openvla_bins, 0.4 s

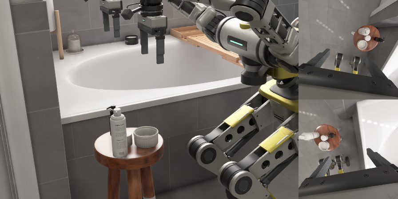R -142 -259 1674, 4 93 36, -39 -32 86, 110. L 9 -136 1337, 2 93 36, -38 -32 87, 110. Camera 1227, -4 -93 -36

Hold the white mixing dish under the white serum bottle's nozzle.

128 128 128 128 128 128 255 138 163 172 126 137 173 255
